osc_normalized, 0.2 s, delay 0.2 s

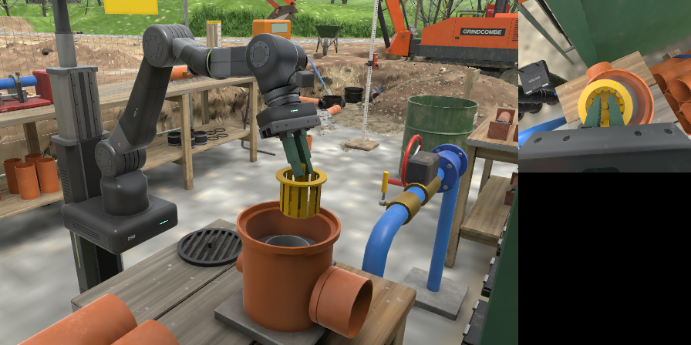R 788 -111 313, 46 -16 -87, -34 -94 0, 12. Base. Camera 1155 -741 577, -56 75 -35, 80 60 1

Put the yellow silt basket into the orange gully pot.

[-0.005, -0.012, -0.122, 0.008, 0.004, -0.005, 0.84, 0.000, 0.000, 0.000]
